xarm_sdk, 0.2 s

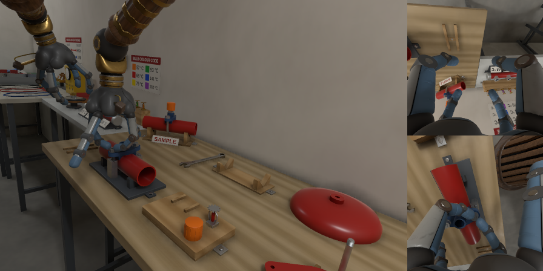R 490 44 975, 0 0 -100, -50 87 0, 11, tips 0 -15 162, 141 0 162, 0 16 162, -139 0 163. L 499 406 1086, 39 15 -91, -70 69 -19, 110, tips 0 65 179, 64 0 179, 0 -65 179, -65 0 178. Base. Camera 199 -593 1238, 69 67 -29, 71 -69 9
right.set_servo_cartesian([490.2, 43.8, 975.2, -179.9, -0.3, -150.2])
right.set_gripper_position(47)
right.move_thumb(0.0, -14.7, 162.0)
right.move_index(140.8, 0.1, 162.2)
right.move_middle(0.3, 15.8, 162.1)
right.move_ring(-139.3, -0.1, 163.4)
left.set_servo_cartesian([499.5, 405.8, 1086.4, -168.1, 21.9, -129.9])
left.set_gripper_position(477)
left.move_thumb(0.0, 64.6, 178.8)
left.move_index(64.4, 0.2, 178.6)
left.move_middle(0.0, -64.6, 178.6)
left.move_ring(-64.6, 0.3, 178.5)
base.move(0.0, 0.0, 0.0)

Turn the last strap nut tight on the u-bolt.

right.set_servo_cartesian([490.1, 44.7, 974.6, -179.9, -0.3, -175.7])
right.set_gripper_position(0)
right.move_thumb(0.0, -11.6, 160.0)
right.move_index(136.8, 0.1, 165.2)
right.move_middle(0.2, 9.7, 158.9)
right.move_ring(-135.3, -0.1, 166.4)
left.set_servo_cartesian([499.6, 405.6, 1086.6, -168.2, 22.0, -129.9])
left.set_gripper_position(479)
left.move_thumb(0.0, 64.4, 178.7)
left.move_index(64.5, 0.2, 178.6)
left.move_middle(0.0, -64.9, 178.6)
left.move_ring(-64.9, 0.3, 178.5)
base.move(-0.1, 0.0, 0.0)
